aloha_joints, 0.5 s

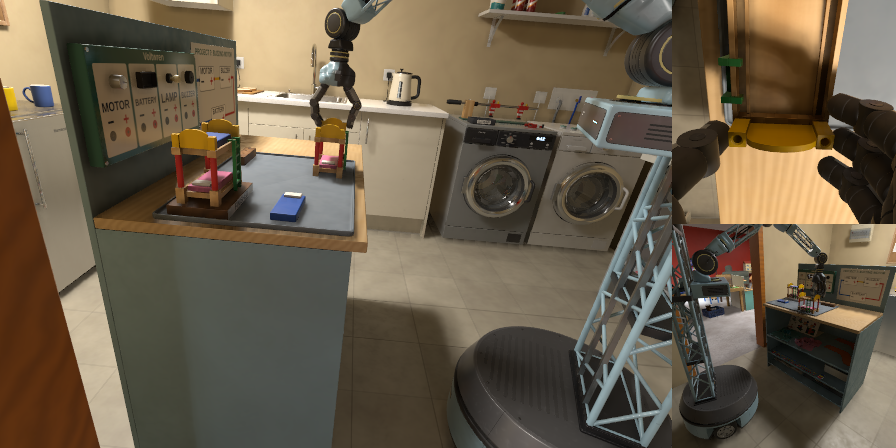R joints -7 51 -15 78 17 52 -37, 864 -22 974, 2 3 -100, 91 40 3, 82, tips 0 -56 176, 30 43 178, 0 50 178, -30 43 178. Torso joints 577. Base. Camera 317 1088 1139, 38 -83 -40, -89 -44 8
[-0.121, 0.893, -0.261, 1.366, 0.295, 0.902, -0.644, 0.54, 0.000, -0.056, 0.176, 0.030, 0.043, 0.178, 0.000, 0.050, 0.178, -0.030, 0.043, 0.178, 0.577, 0.000, 0.000, 0.000]

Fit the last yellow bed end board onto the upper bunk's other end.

[-0.121, 0.892, -0.261, 1.365, 0.295, 0.903, -0.643, 0.58, 0.000, -0.060, 0.176, 0.030, 0.047, 0.178, 0.000, 0.053, 0.178, -0.030, 0.046, 0.178, 0.577, 0.000, 0.000, 0.000]
